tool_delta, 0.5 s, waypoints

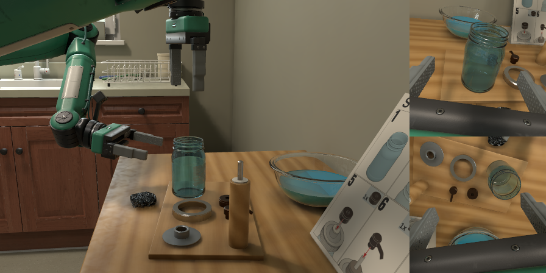R -36 70 744, 0 100 0, -41 0 91, 110. L -125 232 840, 97 16 -18, -18 0 -98, 110. Base. Camera 343, 0 24 97, 100 -1 0

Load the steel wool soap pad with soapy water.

R500499500500500500500 L485519521510505498500 B500500500
